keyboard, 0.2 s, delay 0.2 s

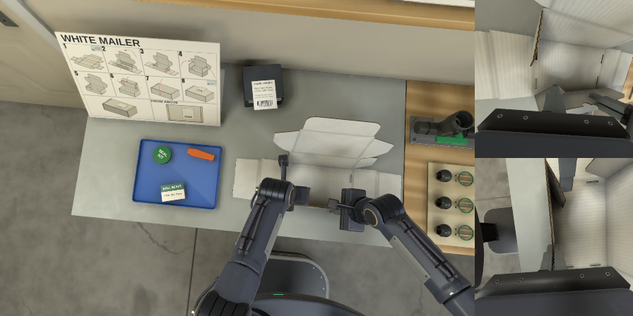R 285 1023 5, -24 97 3, 10 0 99, 3. L 169 1017 48, 36 93 4, 93 -35 -11, 0. Base. Camera 1078, 0 99 15, 100 0 0

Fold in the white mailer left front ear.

R> x3 L> a4 r6 w6 i2 e13 j5
